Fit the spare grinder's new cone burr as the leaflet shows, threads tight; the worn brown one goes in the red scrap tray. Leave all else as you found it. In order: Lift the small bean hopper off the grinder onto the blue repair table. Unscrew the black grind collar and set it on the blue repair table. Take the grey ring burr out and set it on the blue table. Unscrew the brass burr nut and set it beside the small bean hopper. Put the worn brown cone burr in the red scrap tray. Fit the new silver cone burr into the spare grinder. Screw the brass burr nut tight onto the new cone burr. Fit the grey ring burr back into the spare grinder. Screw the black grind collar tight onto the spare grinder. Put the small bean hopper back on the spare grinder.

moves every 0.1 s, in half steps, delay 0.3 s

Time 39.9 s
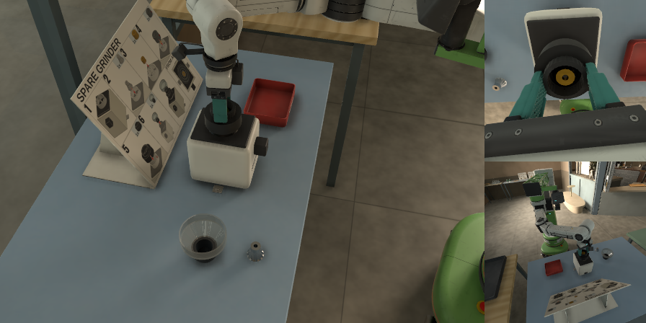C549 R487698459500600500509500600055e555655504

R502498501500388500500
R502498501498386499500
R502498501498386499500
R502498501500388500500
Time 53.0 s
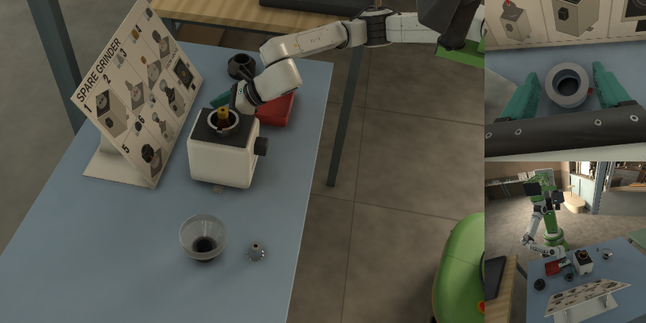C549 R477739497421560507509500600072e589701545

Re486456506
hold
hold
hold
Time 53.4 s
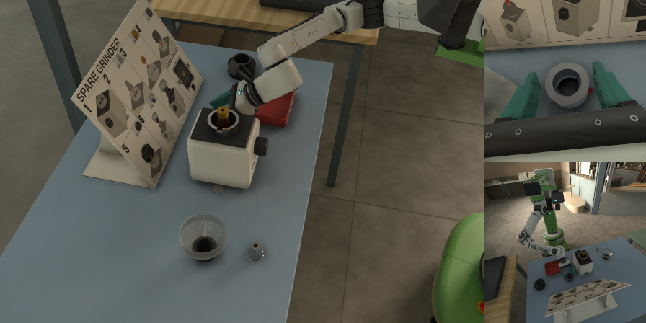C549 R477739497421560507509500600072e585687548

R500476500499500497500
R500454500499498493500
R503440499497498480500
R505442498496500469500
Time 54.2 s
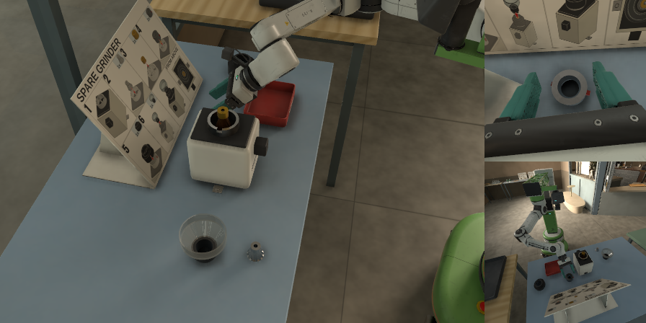C549 R478728497429570505508501600072e581675548

R510436489487516460500
R512436490483530459500
R512434490482542461500
R511434488486548461500
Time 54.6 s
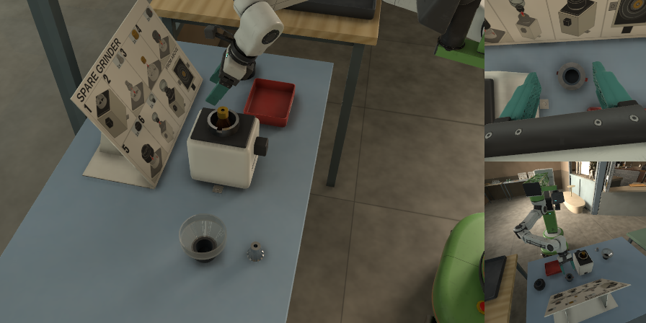C549 R479717496448585503509502600072e575663544

R512436486489550460500
R512434481493550462500
R511428474497556471500
R508424463498562483500
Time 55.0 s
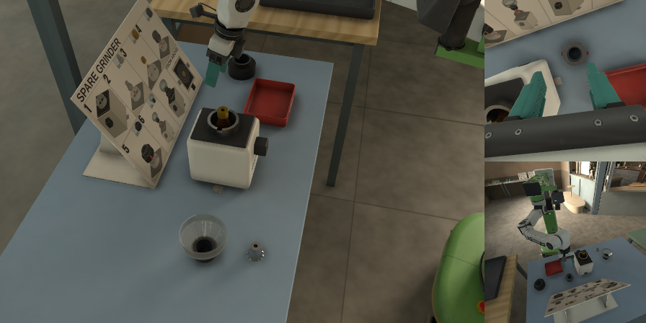C549 R482702494478598500537508592052e567655533

R508430446499570493500
R510442429499574497500
R512476412501576498500
R512512407500578500500
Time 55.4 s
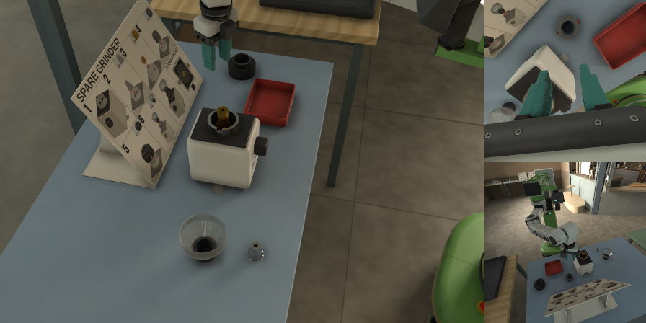C549 R484687488499600500572501570040e560645517

R510546411500580500500
R508562423500578500500
R506570445500564500500
R505568464500548500500
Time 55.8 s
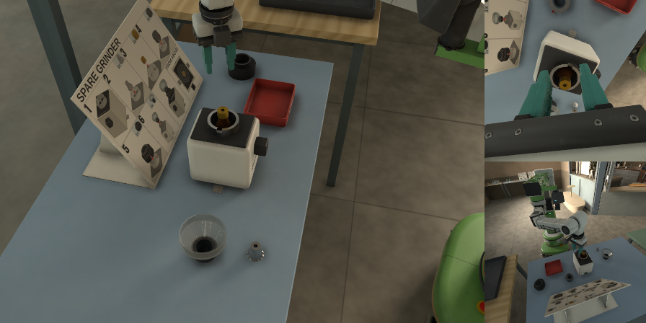C549 R486682471500600500597500523040e558642508

R503556486500526500500
R500540496
R500522500
hold
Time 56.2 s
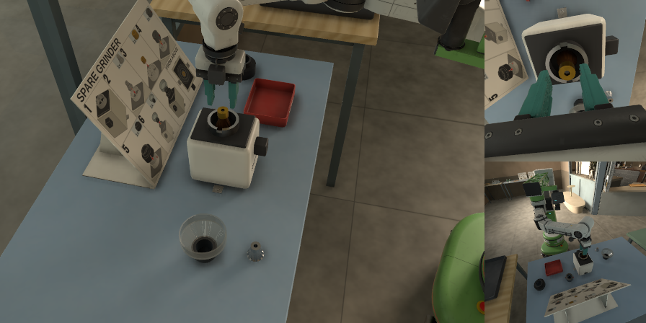C549 R487695459500600500597500477040e555649504

R502500501500500500500
hold
hold
R500498500500500500473
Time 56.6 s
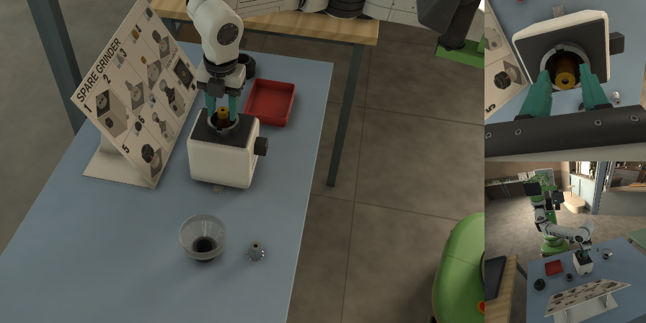C549 R487701458500600500596500473040e555652505

hold
hold
hold
hold
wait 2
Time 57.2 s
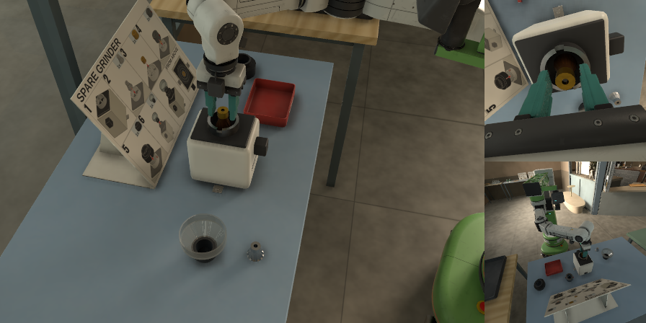C549 R487701459500600500596500473040e555652505

hold
R500498500500476500500
R500498500500434500500
R500498500500400500500
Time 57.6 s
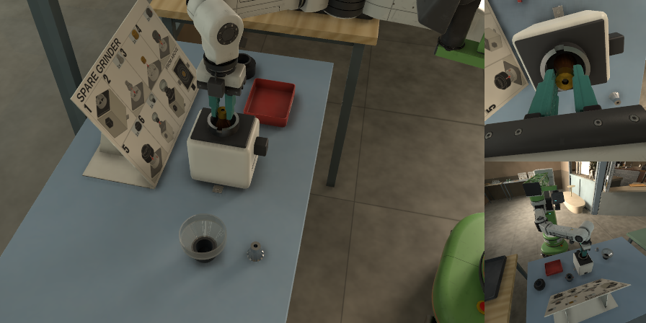C549 R487701459500600500596500473024e555652505

R500498500500390500500
R500498500500388500500
R500498500500388500500
R500498500500388500500
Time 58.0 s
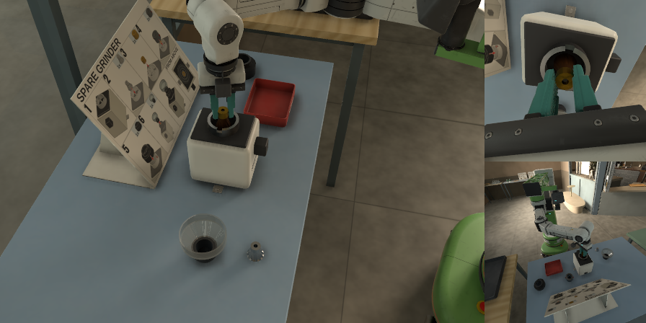C549 R487701459500600500597500522024e555652505

R500498500500388500500
R500498500500388500500
R500498500500388500500
R500498500500388500500
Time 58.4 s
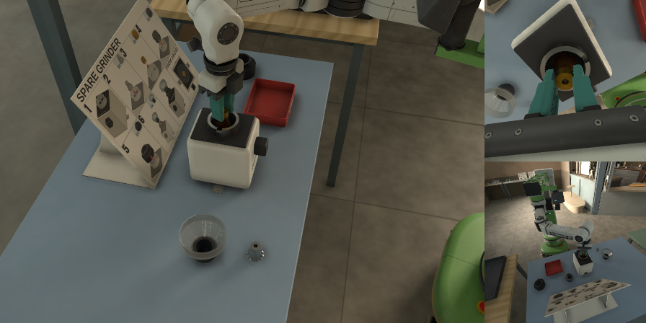C549 R487701459500600500552500586024e555652505

R500498500500386500500
R500498500500386500500
R500498500500388500500
R500498500500388500500
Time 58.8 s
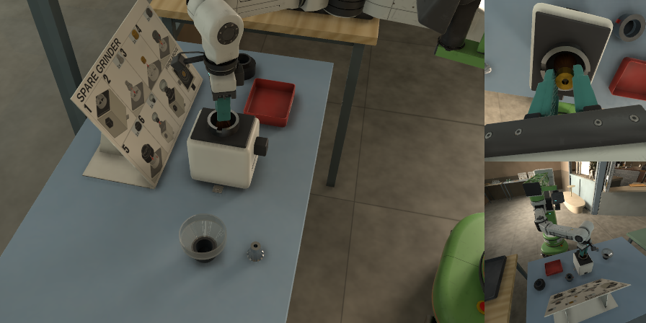C549 R487701459500600500474500597024e555652505

R500498500500388500500
R500498500500388500500
R500498500500388500500
R500498500500388500500
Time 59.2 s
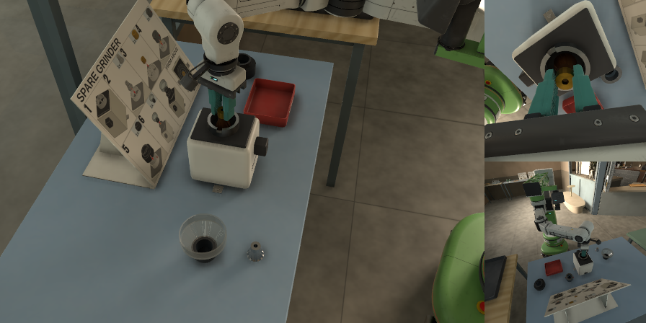C549 R487701459500600500412500548024e555651505

R500498500500388500500
R500498500500388500500
R500498500500388500500
R500498500500388500500
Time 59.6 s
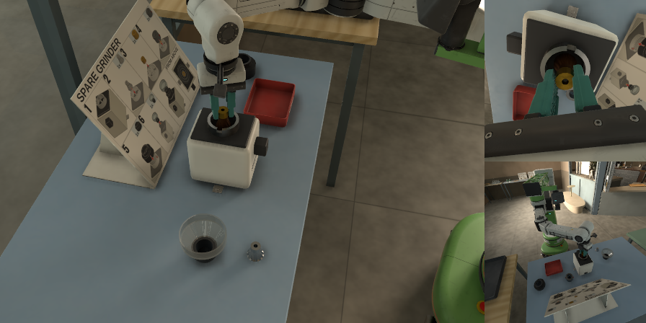C549 R487701459500600500404500471024e555651505

R500498500500388500500
R500498500500386500500
R500498500500386500500
R500498500500412500510
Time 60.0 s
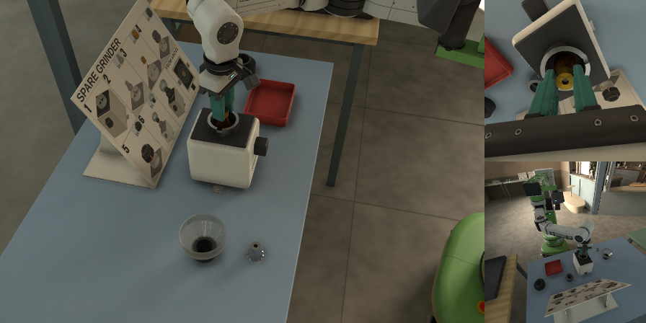C549 R487701459500600500446500416024e555651505

R500498500500456500500
hold
R500498500500498500500
hold
